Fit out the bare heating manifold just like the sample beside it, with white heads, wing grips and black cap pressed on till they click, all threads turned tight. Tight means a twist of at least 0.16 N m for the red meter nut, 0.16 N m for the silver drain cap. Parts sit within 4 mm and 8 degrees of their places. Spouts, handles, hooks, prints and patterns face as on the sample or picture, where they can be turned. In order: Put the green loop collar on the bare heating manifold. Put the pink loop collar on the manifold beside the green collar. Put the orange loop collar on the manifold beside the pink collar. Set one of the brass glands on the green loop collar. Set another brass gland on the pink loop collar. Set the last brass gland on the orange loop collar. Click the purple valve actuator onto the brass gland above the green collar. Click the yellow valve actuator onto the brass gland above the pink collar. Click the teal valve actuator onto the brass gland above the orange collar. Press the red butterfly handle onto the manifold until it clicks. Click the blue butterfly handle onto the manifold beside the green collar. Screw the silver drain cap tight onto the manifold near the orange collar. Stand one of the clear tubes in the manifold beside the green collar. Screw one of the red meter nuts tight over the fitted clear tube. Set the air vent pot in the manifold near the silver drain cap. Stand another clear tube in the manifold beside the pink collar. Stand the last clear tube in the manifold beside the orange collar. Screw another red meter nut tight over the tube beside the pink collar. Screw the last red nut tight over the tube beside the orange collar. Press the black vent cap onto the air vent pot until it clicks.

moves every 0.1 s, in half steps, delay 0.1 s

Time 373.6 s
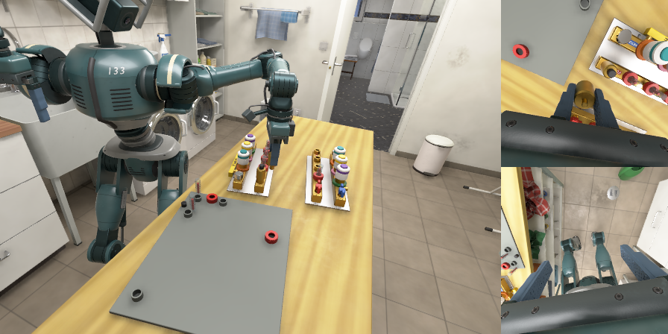C531 R369565391500600500400500506110e297522409 L519597418499600499497501600029e515545493

L574498591499496498500e462502563
L574500591499496498500
L573500589502496499500
L571502590502496499500
L571504590502496499500
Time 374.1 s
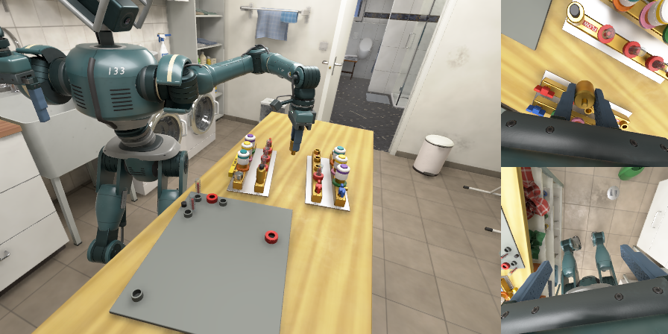C531 R369565391500600500400500506110e297522409 L539597442500600498493502600029e505544509

L572508592500496500500e482512524
L572510592500496500500e488518518
L569516591501496498500
L568520587501496498500
L562526580501496498500
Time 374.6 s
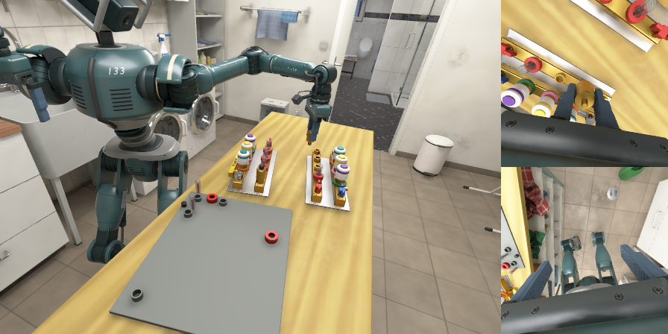C531 R369565391500600500400500506110e297522409 L557600465499600498489502599029e501547515

L555530570500496500500
L539536551500496500500
L526538532
L513534515501498498500
L505526503
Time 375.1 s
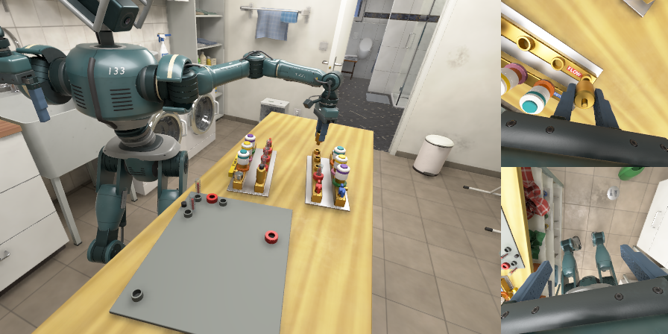C531 R369565391500600500400500506110e297522409 L570608482499600498486502599029e502550514

L500514500
hold
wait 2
L498502501
L498506501
L500510500
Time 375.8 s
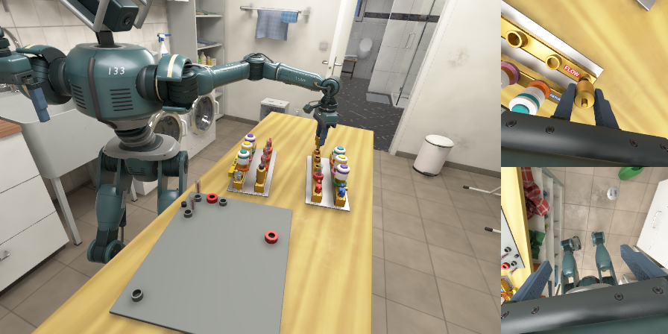C531 R369565391500600500400500506110e297522409 L570612482500600499485501599029e502552514

L500510500
L500510500
L500508500
L500508500e499512502
L500510500
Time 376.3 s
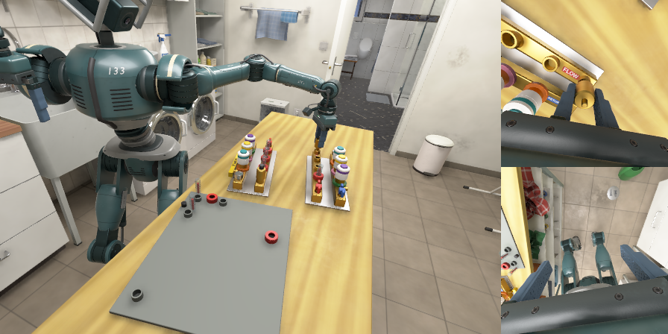C531 R369565391500600500400500506110e297522409 L570615482500600499485502599029e503553514

L500510500
L500510500
L500508500
L500506500
L500504500
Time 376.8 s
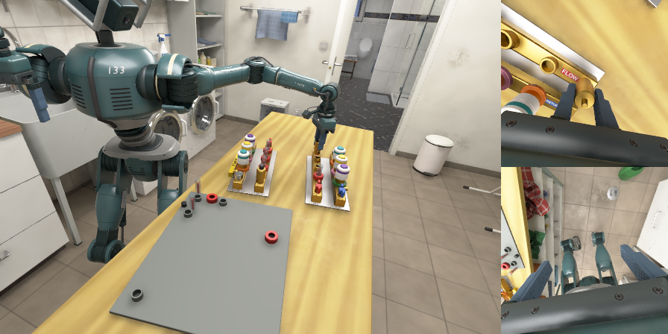C531 R369565391500600500400500506110e297521409 L570618482500600499485501599029e503555514

hold
hold
L500502500501500502512
hold
hold
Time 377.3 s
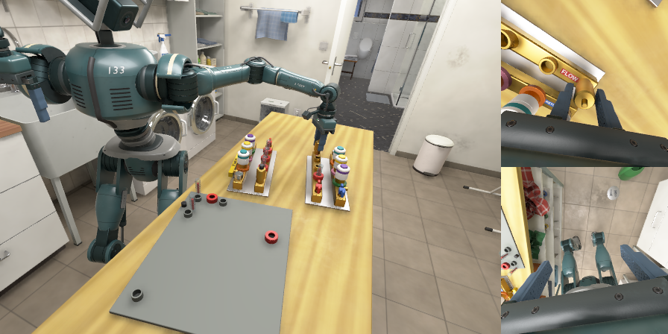C531 R369565391500600500400500506110e297521409 L570618482500600499485501599039e503555514

hold
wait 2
L499490498
L499478498
L500458500
L501444502
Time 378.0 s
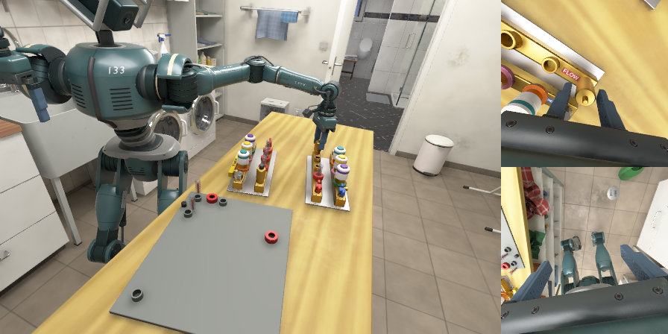C531 R369565391500600500400500506110e297521409 L570615482500600499485501599041e503554514

L500442500
L500448500
L500462500
L500476500
L500490500
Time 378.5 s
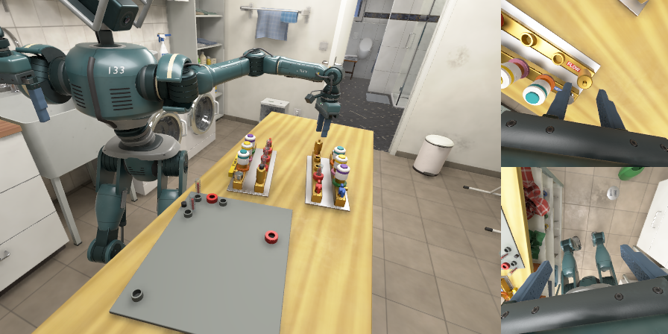C531 R369565391500600500400500506110e297521409 L570602482500600499485501599041e502548513

L500496500
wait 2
B499500501
B490501510
B476502525
B461503540
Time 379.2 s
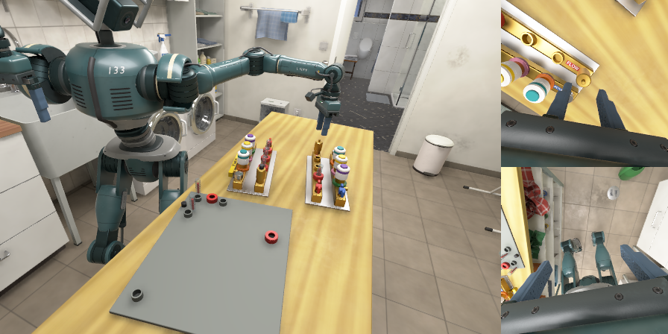C531 R369566392500600500400500505110e297521410 L570601484500600499485501599041e502547516

B456503545
B461502540
B475501525
hold
hold
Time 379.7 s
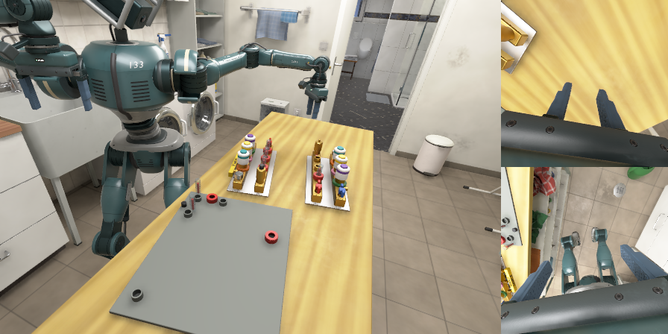C531 R383565410500600500400500492110e309521417 L569602529500600498472502596041e497547549

hold
hold
hold
hold
hold
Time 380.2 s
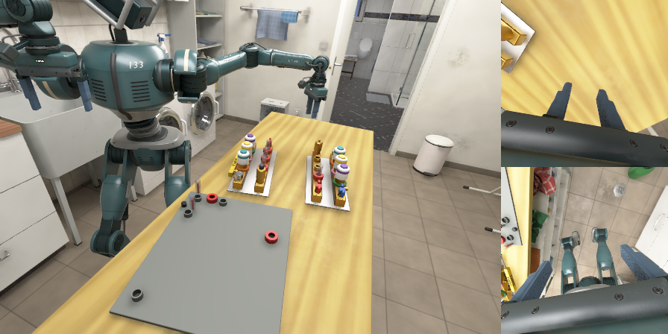C531 R382565409500600500400500492110e309521416 L569601527500600499472501596041e498547549

hold
hold
L500490498
L497478490
L486474468
L474478441500500500486
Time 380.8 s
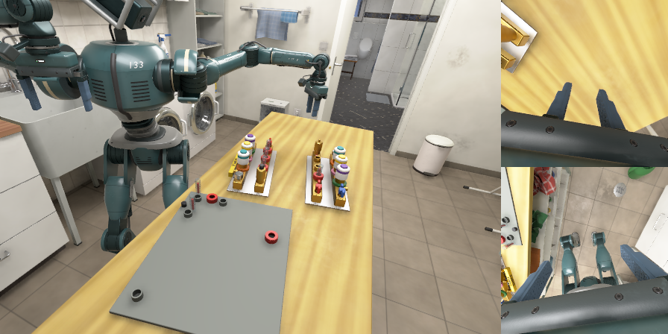C531 R383565409500600500400500492110e309521417 L569599526500600499472501596041e498546549

L462484416
L454488401
L450494396e507496493
L448498396
L444502401
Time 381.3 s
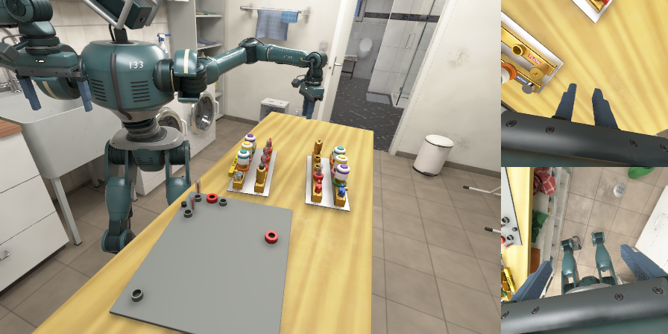C531 R382565409500600500400500492110e309521417 L557595503500600499472501596027e497543548

L440502403
L437504404
L433506404
L429506409e529504472
L426506413e530506470
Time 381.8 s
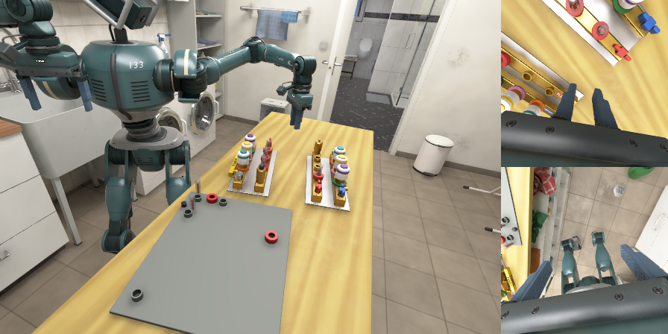C531 R383565409500600500400500492110e309521417 L541596478500600500472500596027e502541543

L422508416e533506463
L420508418
L417508420
L413510423
L411512425
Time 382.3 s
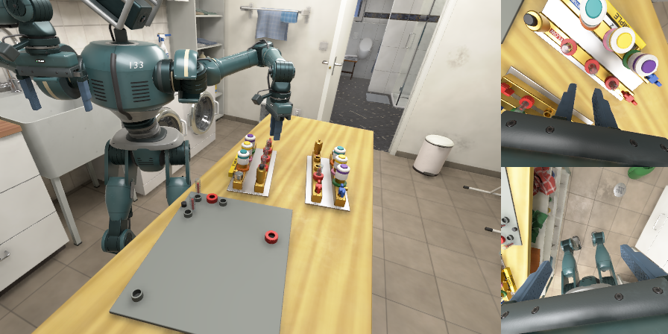C531 R383565409500600500400500492110e309521417 L520598456500600500472501596027e511542532

L410512429
L408512432
L406512434
L404514434
L404514434
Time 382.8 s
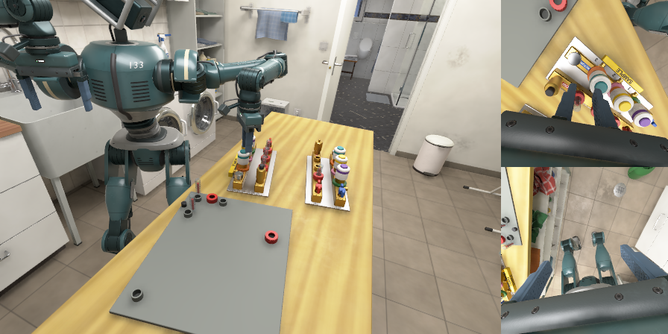C531 R383565409500600500400500492110e309521417 L496601438500600499472501596027e523548511

L405516438
L403518438e500572365
L405522442e484562369
L412524445
L428526457
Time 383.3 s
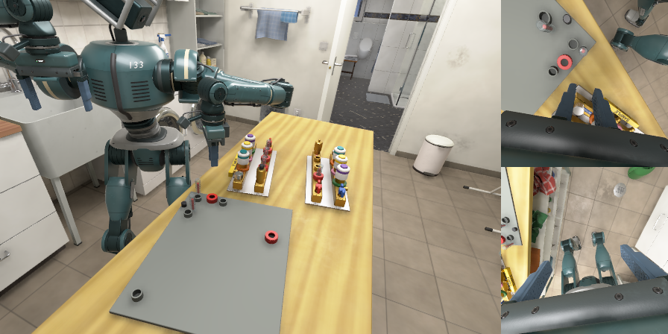C531 R383565409500600500400500492110e309521417 L471606422500600499472501596027e525566476

L448528471500500500500
L474526485
L491522495
L498514500
L500506500
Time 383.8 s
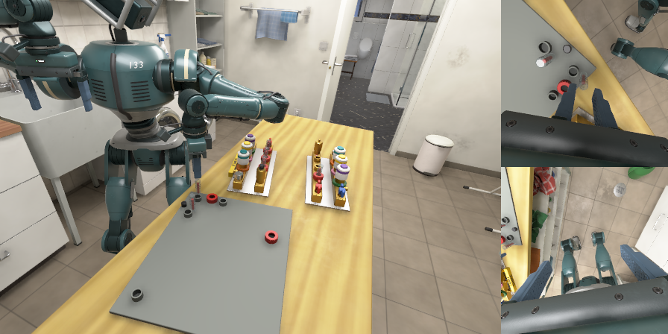C531 R383565409500600500400500492110e309521417 L462612417500600499471500596027e520573462

hold
hold
L502504500
L502512498
L500524500
L500534500
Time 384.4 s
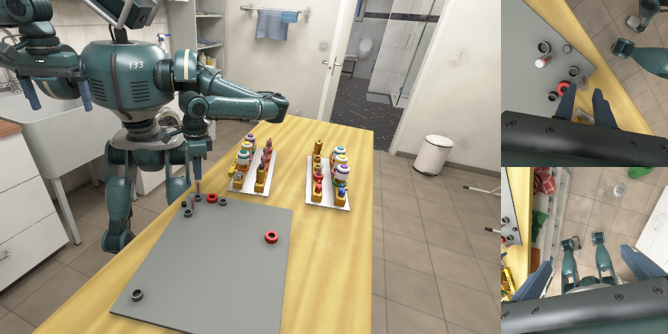C531 R382565409500600500400500492110e309521417 L462614416500600499471501596027e520574462

L500536500
L500532500
L500522500
L500514500
hold
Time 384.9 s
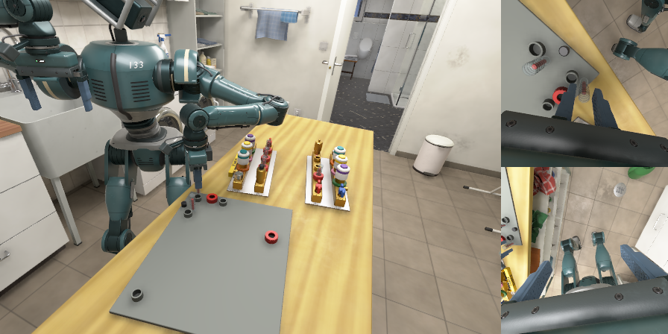C531 R383565409500600500400500492110e309521417 L462622416500600499471501596027e520576464

hold
hold
L500500500500500500473
hold
hold
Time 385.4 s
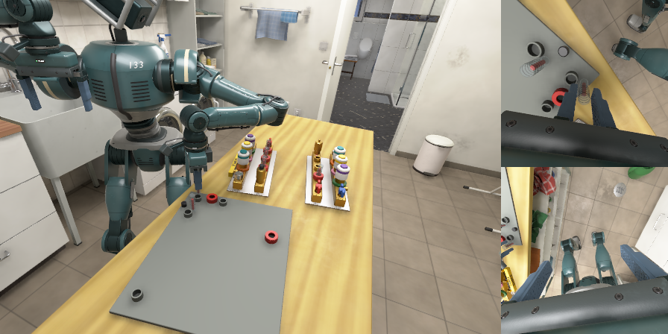C531 R382565409500600500400500492110e309521417 L462622416500600499471501596019e520577464

hold
hold
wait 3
L500486500
L500470500
L500446500
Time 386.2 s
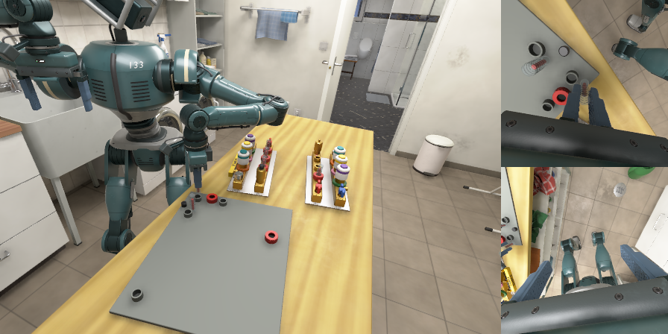C531 R383565409500600500400500492110e309521417 L462621416500600499471501596014e520576464

L500426500
L506422501
L514430502
L535442507
L555450517
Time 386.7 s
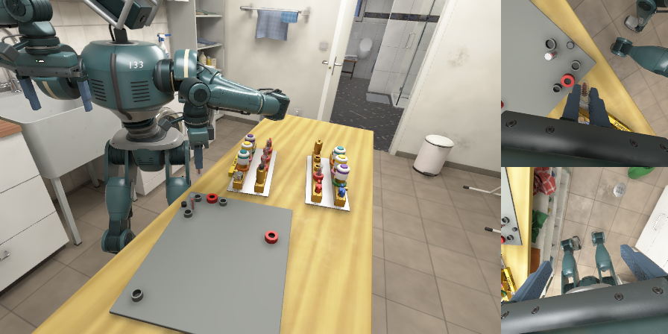C531 R382565409500600500400500492110e309521417 L464603417500600499472501596014e520571462

L580458526
L597466529
L603478532
L605486532
L608492534
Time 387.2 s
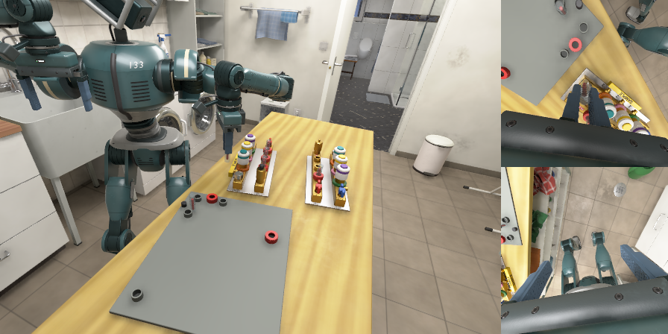C531 R383565409500600500400500492110e309521417 L487594424500600499472501596014e526562482

L609496534
L610500536
L608502536e487472568
L608504536
L608508536
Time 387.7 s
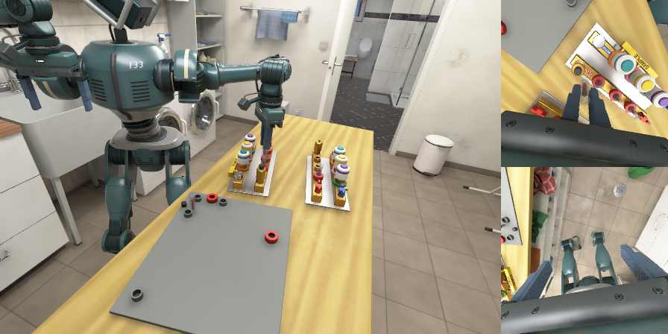C531 R382565409500600500400500492110e309521417 L515593433500600499472501596014e524551505

L606512536
L604516536
L606518538
L604520536e496500513
L600526537e500506502
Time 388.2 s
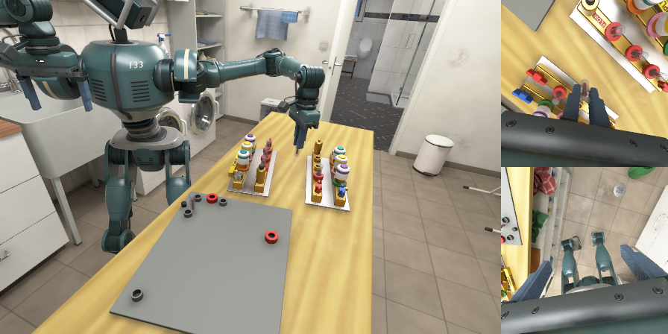C531 R382565409500600500400500492110e309521417 L543597443500600499472500596014e522547514

L593530534
L576534528
L555536519
L527534508
L508526503
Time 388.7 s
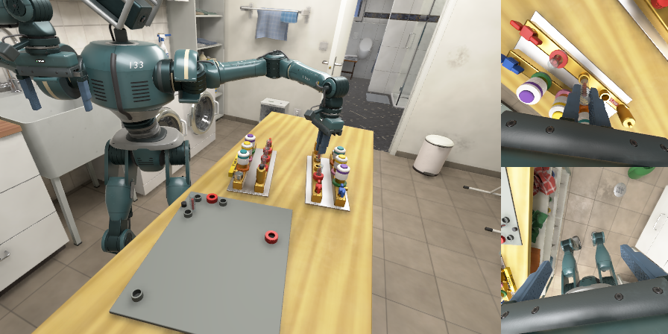C531 R383565409500600500400500492110e309521417 L563605450500600499472501596014e522548513

L500514500
hold
hold
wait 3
L500504500
L500508500
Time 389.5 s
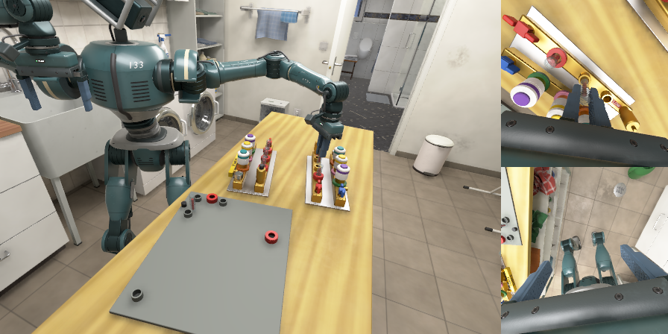C531 R383565409500600500400500492110e309521417 L563608450500600499472501596014e522548512

L500512500
L500512500
L500512500
L500510500
L500510500
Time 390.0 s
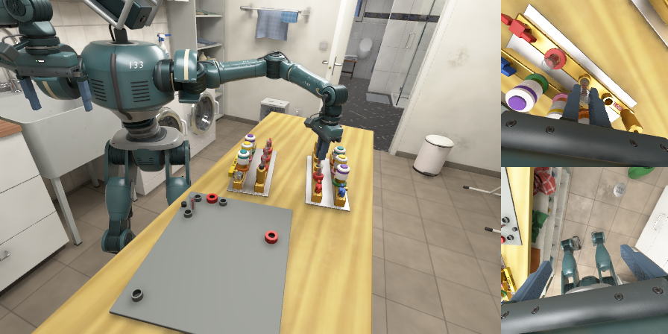C531 R383565409500600500400500492110e309521417 L563611450500600499472501596014e522549512

L500512500
L500512500
L500512500
L500510500
L500508500
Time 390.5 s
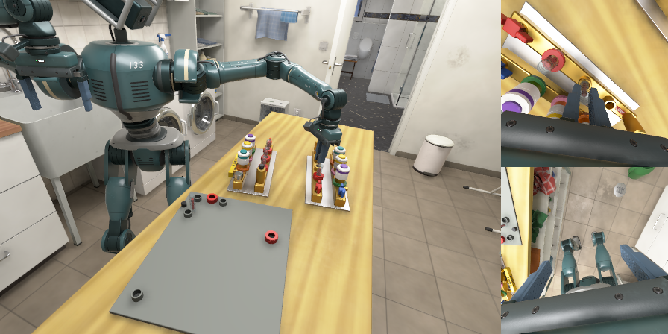C531 R383565409500600500400500492110e309521417 L563614450500600499472501596014e522549512

L500506500
hold
hold
L500502500500500500513
hold
hold
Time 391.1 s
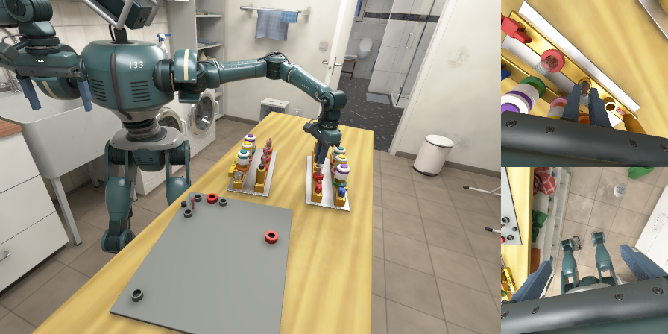C531 R382565409500600500400500492110e309521417 L563615450500600499472501596017e523549512

hold
L500498500
hold
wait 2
L500488500
L500474500
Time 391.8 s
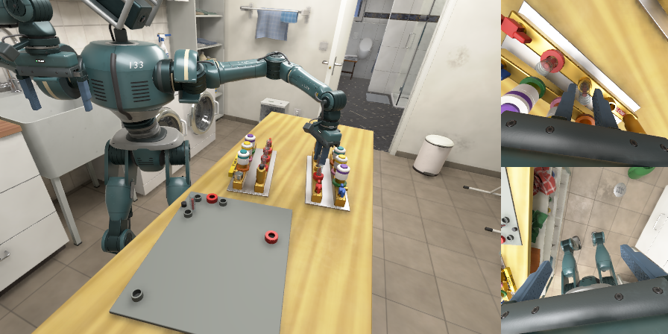C531 R383565409500600500400500492110e309521417 L563615450500600499472501596027e523549512

L500458500
L494450497
L476456487
L454466474e499502504
L428476461e500506502
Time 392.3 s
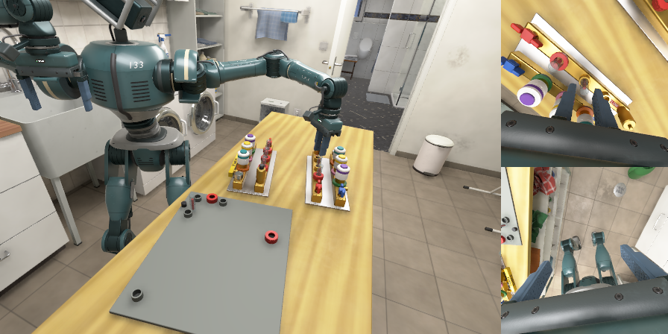C531 R383565409500600500400500492110e309521417 L560604448500600499472501596027e522548513

L411482453
L404488448
L402492449
L402494449
L402498449
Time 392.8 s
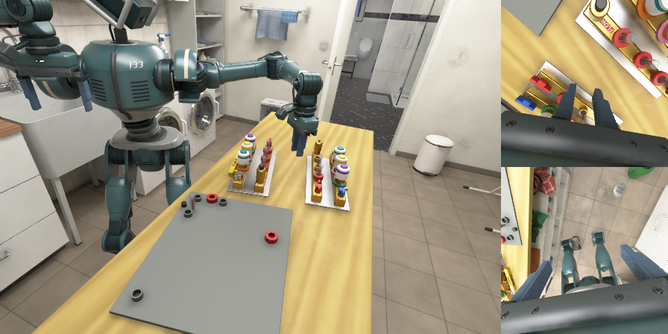C531 R383565409500600500400500492110e309521417 L537600436501600499472501596027e523549510

L402500449
L402500449
L402502449
L402504449
L402506449
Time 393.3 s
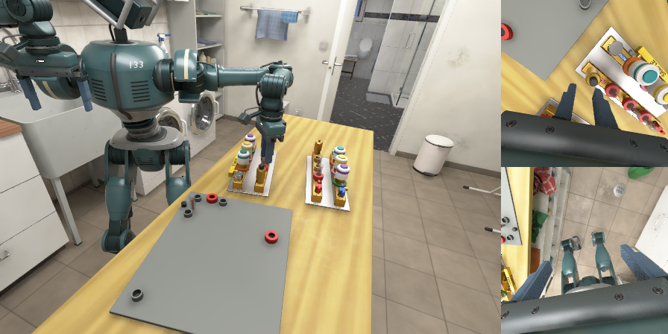C531 R383565409500600500400500492110e309521417 L511600423500600499472501596027e526555497

L402506447
L402508447
L402510449e483532403
L403514451e475530404
L403514451e467532404
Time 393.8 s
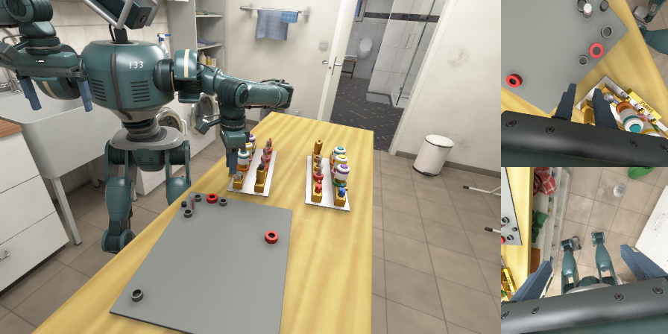C531 R383565409500600500400500492110e309521417 L486602409500600499471501596027e524566473

L407520452e462532410
L413524455
L431528465
L450532476
L476530487498500500500
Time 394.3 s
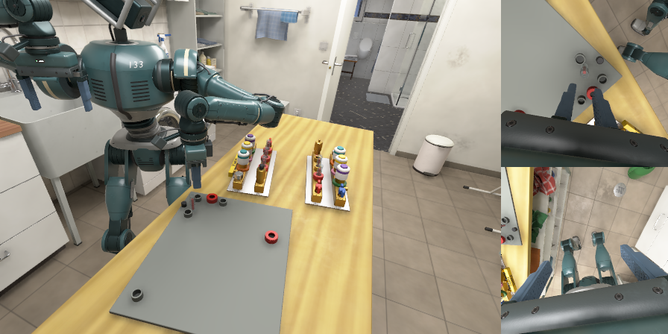C531 R382565409500600500400500492110e309521417 L464608398500600499471501596027e515573451

L491524495
hold
L500506502
hold
L500500500
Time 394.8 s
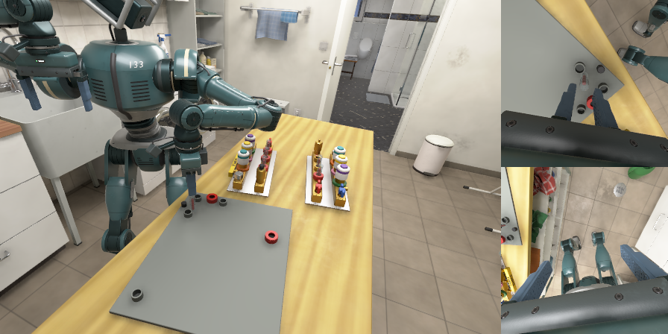C531 R382565409500600500400500492110e309521417 L462613397500600499471501596027e513576449

hold
hold
hold
L500500498
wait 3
L500504500
L500512500
L500524502
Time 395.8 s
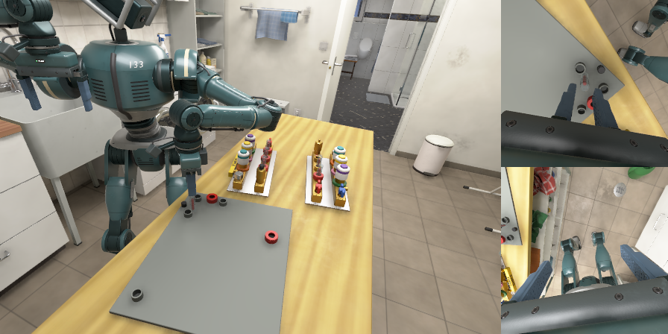C531 R382565409500600500400500492110e309521417 L462613397500600499471501596027e513576449

L500534502
L500534500
L500530500
L500522500
L500516500
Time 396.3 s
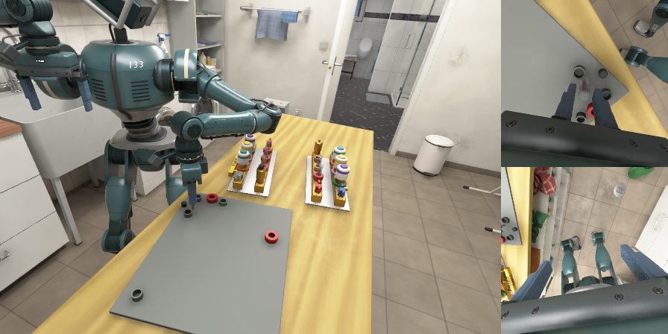C531 R383565409500600500400500492110e309521417 L462620397500600499471501596027e513578450

hold
hold
L500498500500500500473
hold
hold
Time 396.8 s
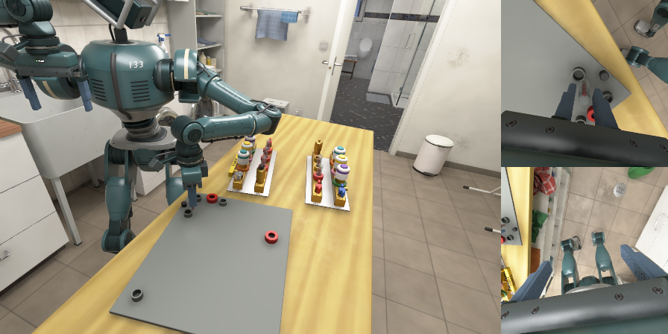C531 R383565409500600500400500492110e309521417 L462622397500600499471501596024e513579451

hold
hold
hold
L500488500
L500472500
L502448500
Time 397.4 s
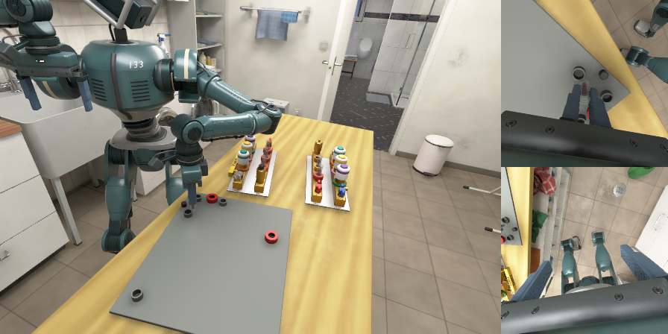C531 R383565409500600500400500492110e309521417 L462620397500600499471501596014e513579451

L504434503
L515430510e510456501
L529436518e521452517
L548442530e530460540
L564448542
